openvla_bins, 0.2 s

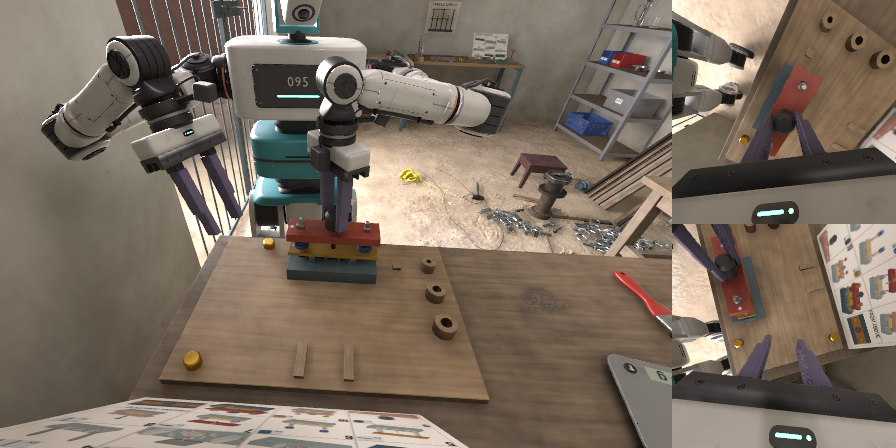R -198 -8 544, 30 85 43, -43 52 -74, 47. L -3 -10 623, -3 80 60, 57 50 -65, 39. Base. Camera 1390, 3 -80 -60

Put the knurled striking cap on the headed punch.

128 128 128 128 128 128 93 128 128 128 128 128 128 96 128 128 128
